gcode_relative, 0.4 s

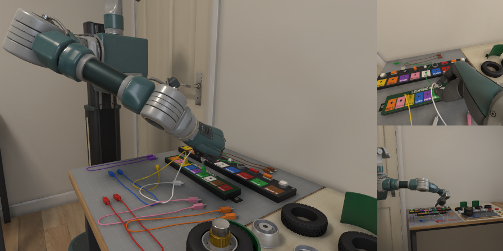R 568 -9 86, -51 38 -77, 60 80 0, 0, tips 15 36 124, 16 56 126, 6 45 63, -10 43 56, -22 41 51. Base. Camera 980 -445 293, -72 66 -21, 67 74 3

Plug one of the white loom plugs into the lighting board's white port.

G91 G1 X0.2 Y0.0 Z-5.9 A2.0 B2.5 C-5.0 S0.0
